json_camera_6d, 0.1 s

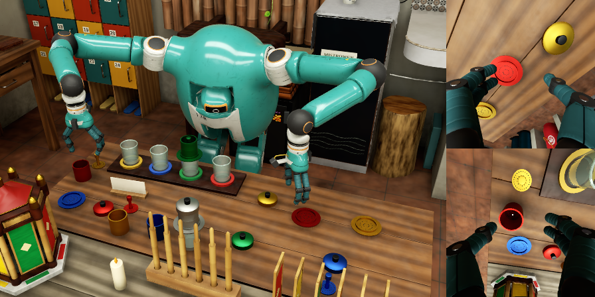R -465 1 1585, 2 84 54, 99 5 -10, 76, tips 0 -47 145, 12 46 146, -12 46 146. L 214 125 1412, 1 84 54, -25 -52 82, 74, tips 0 46 145, 12 -45 147, -12 -45 146. Base. Camera 1723, -2 -84 -54
{"right": {"position": [-0.465, 0.001, 1.585], "rotation": [0.113, -0.538, 0.835, 0.993, 0.047, -0.104], "gripper": 0.076, "thumb": [0.000, -0.047, 0.145], "index": [0.012, 0.046, 0.146], "middle": [-0.012, 0.046, 0.146]}, "left": {"position": [0.214, 0.125, 1.412], "rotation": [-0.967, 0.149, -0.206, -0.254, -0.520, 0.816], "gripper": 0.074, "thumb": [0.000, 0.046, 0.145], "index": [0.012, -0.045, 0.147], "middle": [-0.012, -0.045, 0.146]}, "base": [0.000, 0.000, 0.000]}

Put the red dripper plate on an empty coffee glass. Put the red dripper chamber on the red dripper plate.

{"right": {"position": [-0.481, 0.019, 1.588], "rotation": [0.207, -0.531, 0.822, 0.978, 0.098, -0.183], "gripper": 0.077, "thumb": [0.000, -0.047, 0.145], "index": [0.012, 0.047, 0.146], "middle": [-0.012, 0.046, 0.146]}, "left": {"position": [0.239, 0.158, 1.411], "rotation": [-0.962, 0.158, -0.220, -0.271, -0.517, 0.812], "gripper": 0.074, "thumb": [0.000, 0.046, 0.145], "index": [0.012, -0.045, 0.147], "middle": [-0.012, -0.045, 0.147]}, "base": [0.000, 0.000, 0.000]}
